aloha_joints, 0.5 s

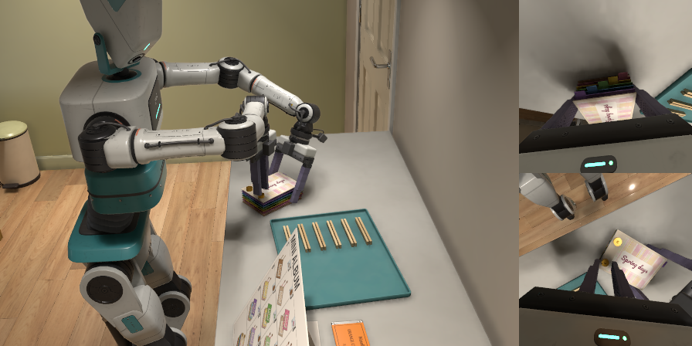R joints 92 7 -99 92 -88 81 119, 410 32 903, 0 0 -100, 57 82 0, 29. L joints 82 24 -102 63 -65 81 69, 476 114 836, -36 -25 -90, 57 -82 0, 111. Torso joints 376. Base. Camera 387 -1418 1761, 1 87 -49, 100 -5 -6
[1.428, 0.417, -1.777, 1.106, -1.127, 1.422, 1.207, 0.87, 1.605, 0.125, -1.731, 1.597, -1.539, 1.416, 2.070, 0.22, 0.376, 0.000, 0.000, 0.000]

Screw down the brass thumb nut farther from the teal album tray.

[1.429, 0.417, -1.777, 1.106, -1.127, 1.423, 1.207, 0.87, 1.595, 0.124, -1.720, 1.599, -1.552, 1.428, 1.086, 0.22, 0.376, 0.000, 0.000, 0.000]
